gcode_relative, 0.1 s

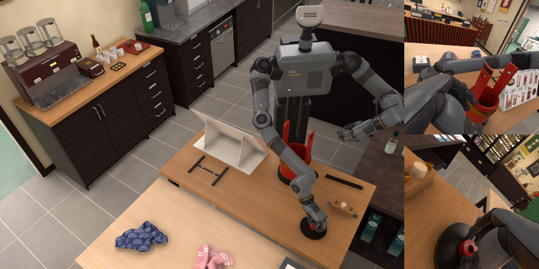R 729 -36 32, 10 -11 -99, 71 71 -1, 27, tips 18 26 123, 26 69 124, 6 69 125, -13 41 58. L 421 127 320, -63 -43 -64, -67 72 17, 32, tips 17 -22 124, 26 -71 124, 6 -71 125, -13 -40 66. Base. Camera 1499 -364 1361, -73 -11 -68, -4 99 -12

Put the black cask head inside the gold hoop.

T1 G91 G1 X-1.2 Y-1.3 Z14.0 A-0.4 B0.0 C1.1 S11.3
